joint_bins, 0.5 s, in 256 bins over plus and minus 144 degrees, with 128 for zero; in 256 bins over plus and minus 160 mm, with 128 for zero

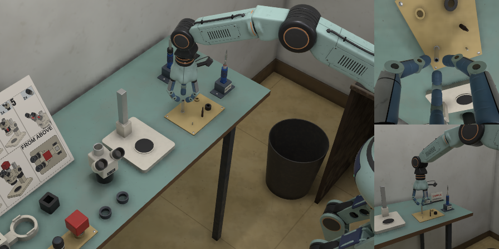R joints -5 57 51 -1 64 -108, 656 57 879, 1 0 -100, -39 92 0, 22, tips 0 -19 147, 17 10 147, -16 10 147. Torso joints 278. Camera 82 1291 2156, 28 -63 -72, -90 -44 3

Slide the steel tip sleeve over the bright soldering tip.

128 130 128 128 126 128 40 128 128 128 128 128 128 128 128 128 128
